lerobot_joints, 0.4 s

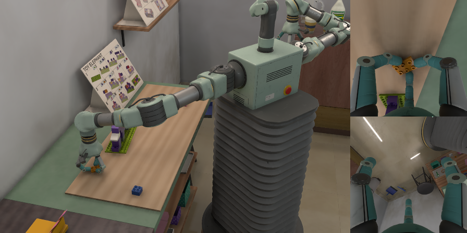R joints 121 90 -87 130 -133 154 91, 261 -428 239, 0 0 -100, 37 93 0, 142, tips 0 -82 147, 71 41 147, -71 41 147. L joints 87 102 -105 69 -108 87 16, 195 756 13, 0 0 -100, 23 97 0, 30, tips 0 21 131, 23 -10 132, -22 -10 132. Torso joints 346. Base. Camera -1092 1177 1056, 72 -46 -52, -55 -83 -3
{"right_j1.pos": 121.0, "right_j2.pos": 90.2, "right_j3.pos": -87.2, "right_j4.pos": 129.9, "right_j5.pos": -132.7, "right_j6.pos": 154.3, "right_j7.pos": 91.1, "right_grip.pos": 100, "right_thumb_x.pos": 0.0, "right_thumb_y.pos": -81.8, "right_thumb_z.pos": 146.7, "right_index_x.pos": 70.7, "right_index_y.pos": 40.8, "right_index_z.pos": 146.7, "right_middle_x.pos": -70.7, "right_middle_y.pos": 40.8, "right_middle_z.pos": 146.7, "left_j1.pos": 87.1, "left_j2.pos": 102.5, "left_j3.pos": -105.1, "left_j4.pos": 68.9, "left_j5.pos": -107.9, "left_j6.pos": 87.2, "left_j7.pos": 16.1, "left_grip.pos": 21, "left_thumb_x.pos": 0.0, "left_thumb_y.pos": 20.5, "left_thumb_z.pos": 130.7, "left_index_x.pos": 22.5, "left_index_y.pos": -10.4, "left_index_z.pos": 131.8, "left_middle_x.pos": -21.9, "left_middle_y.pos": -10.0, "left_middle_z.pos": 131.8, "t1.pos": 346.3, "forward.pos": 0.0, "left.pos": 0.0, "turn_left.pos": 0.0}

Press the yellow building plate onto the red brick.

{"right_j1.pos": 121.0, "right_j2.pos": 90.2, "right_j3.pos": -87.2, "right_j4.pos": 129.9, "right_j5.pos": -132.8, "right_j6.pos": 154.3, "right_j7.pos": 91.1, "right_grip.pos": 100, "right_thumb_x.pos": 0.0, "right_thumb_y.pos": -81.8, "right_thumb_z.pos": 146.7, "right_index_x.pos": 70.7, "right_index_y.pos": 40.8, "right_index_z.pos": 146.8, "right_middle_x.pos": -70.7, "right_middle_y.pos": 40.8, "right_middle_z.pos": 146.8, "left_j1.pos": 84.5, "left_j2.pos": 103.8, "left_j3.pos": -96.4, "left_j4.pos": 71.8, "left_j5.pos": -113.4, "left_j6.pos": 94.6, "left_j7.pos": 13.1, "left_grip.pos": 11, "left_thumb_x.pos": 0.0, "left_thumb_y.pos": 19.9, "left_thumb_z.pos": 129.6, "left_index_x.pos": 13.5, "left_index_y.pos": -8.9, "left_index_z.pos": 127.7, "left_middle_x.pos": -13.2, "left_middle_y.pos": -8.7, "left_middle_z.pos": 127.9, "t1.pos": 346.3, "forward.pos": 0.0, "left.pos": 0.0, "turn_left.pos": 0.0}
